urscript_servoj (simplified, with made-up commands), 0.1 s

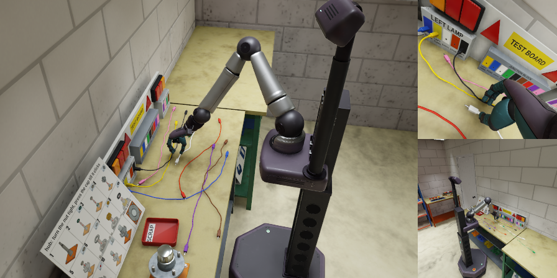R joints 39 50 38 113 44 -16 -65, 556 -20 919, 0 11 -99, 100 -2 0, 22, tips 15 28 125, 24 65 125, 6 65 125, -10 40 66, -21 39 60. Torso joints 766. Base. Camera 84 1267 2070, 19 -76 -62, -97 -24 0
servoj([0.6861, 0.8752, 0.6605, 1.9649, 0.7710, -0.2802, -1.1366])
rq_move(196)
set_thumb([0.015, 0.028, 0.125])
set_index([0.024, 0.065, 0.125])
set_middle([0.006, 0.065, 0.125])
set_ring([-0.010, 0.040, 0.066])
set_little([-0.021, 0.039, 0.060])
set_torso([0.766])
set_base([0.000, 0.000, 0.0000])

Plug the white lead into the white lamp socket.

servoj([0.6870, 0.8879, 0.6638, 1.9634, 0.7591, -0.2849, -1.1378])
set_index([0.023, 0.065, 0.125])
set_base([0.000, 0.000, -0.0005])
